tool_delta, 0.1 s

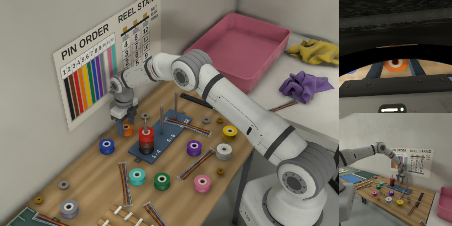R -155 1088 1140, 0 100 0, 54 0 84, 55. Base. Camera 1896, 1 66 75, 100 -1 0

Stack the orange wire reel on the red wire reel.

R500499488500500500496 B500500500
